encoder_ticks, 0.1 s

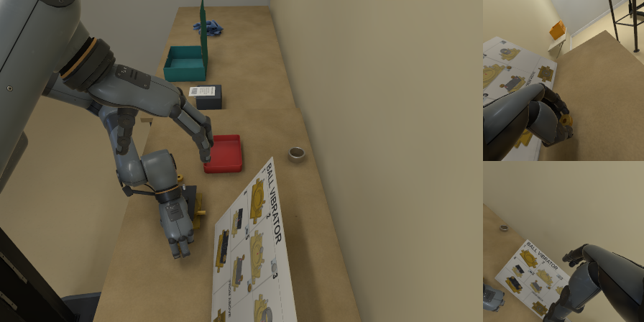R joints 75 73 -30 112 -101 101 -129, 483 -148 474, 0 0 -100, 100 0 0, 96, tips 17 -13 122, 29 106 123, 6 107 125, -18 107 121. L joints 32 38 -63 114 44 -53 2, 442 -41 43, 0 -1 -100, -33 94 -1, 19, tips 17 -29 123, 25 -65 125, 6 -63 124, -14 -43 56. Torso joints 753. Base. Camera 553 -529 778, 9 73 -68, 99 -12 -1
2899,2882,1702,3324,902,3194,579,96,17,-13,122,29,106,123,6,107,125,-18,107,121,2413,2480,1329,3343,2548,1441,2073,19,17,-29,123,25,-65,125,6,-63,124,-14,-43,56,753,0,0,2048

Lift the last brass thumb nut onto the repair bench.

2899,2882,1702,3324,902,3194,579,96,17,-13,122,29,106,124,6,107,125,-18,107,121,2402,2471,1318,3317,2535,1464,2063,4,18,-46,118,24,-56,122,6,-57,122,-13,-43,56,753,0,0,2048
